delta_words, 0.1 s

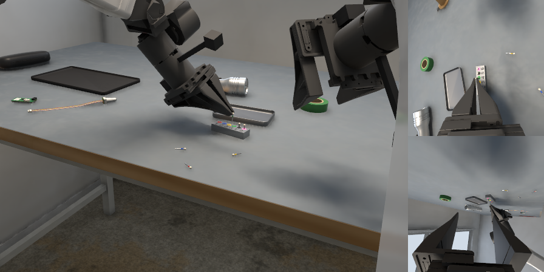R 178 174 531, -26 57 78, -94 2 -34, 75. L 51 239 664, 64 77 -2, -50 39 -78, 3. Camera 1085, 1 40 91, 100 -3 0

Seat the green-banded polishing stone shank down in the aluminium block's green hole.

R right 0 L left 7 up 6 near 1 tipaway 11 cw 9 tipleft 1 close 1
